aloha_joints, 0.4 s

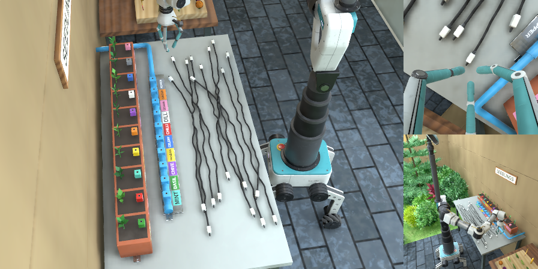R joints 72 43 -73 89 75 -93 25, 646 -278 874, 0 0 -100, 95 30 0, 27, tips 0 -20 200, 17 10 200, -17 10 200. Torso joints 360. Base. Camera 507 1366 2294, 0 -62 -78, -100 1 0
[1.260, 0.757, -1.270, 1.551, 1.317, -1.626, 0.439, 0.15, 0.000, -0.020, 0.200, 0.017, 0.010, 0.200, -0.017, 0.010, 0.200, 0.360, 0.000, 0.000, 0.000]

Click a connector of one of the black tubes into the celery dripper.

[1.192, 0.749, -1.287, 1.571, 1.271, -1.569, 0.485, 0.15, 0.000, -0.020, 0.200, 0.017, 0.010, 0.200, -0.018, 0.010, 0.200, 0.360, 0.000, 0.000, 0.000]
